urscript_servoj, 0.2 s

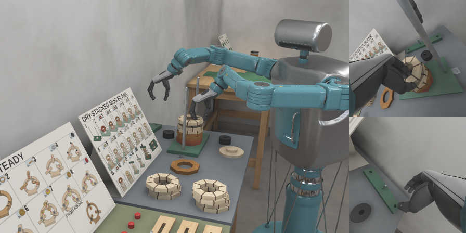R joints 113 45 -96 86 -116 78 -111, 656 -300 173, 0 0 -100, 91 -42 0, 41, tips 15 19 125, 21 75 125, 4 75 125. L joints 102 -2 -87 91 53 -89 84, 513 -111 129, 0 -1 -100, -99 15 0, 19, tips 15 -29 124, 21 -62 125, 4 -63 125. Torso joints 213. Base. Camera 1035 1387 652, -25 -92 -31, -97 25 4
servoj([1.9803, 0.7802, -1.6759, 1.5045, -2.0318, 1.3578, -1.9317]) # right
rq_move(145) # right
set_thumb([0.015, 0.019, 0.125]) # right
set_index([0.021, 0.075, 0.125]) # right
set_middle([0.004, 0.075, 0.125]) # right
servoj([1.7776, -0.0409, -1.5180, 1.5802, 0.9177, -1.5513, 1.4645]) # left
rq_move(206) # left
set_thumb([0.015, -0.029, 0.124]) # left
set_index([0.021, -0.062, 0.125]) # left
set_middle([0.004, -0.063, 0.125]) # left
set_torso([0.213])
set_base([0.000, 0.000, 0.0000])

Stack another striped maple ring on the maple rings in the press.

rq_move(146) # right
servoj([1.7725, -0.0394, -1.5213, 1.5825, 0.9117, -1.5484, 1.4676]) # left
rq_move(246) # left
set_thumb([0.017, -0.044, 0.120]) # left
set_index([0.020, -0.051, 0.122]) # left
set_middle([0.004, -0.058, 0.124]) # left
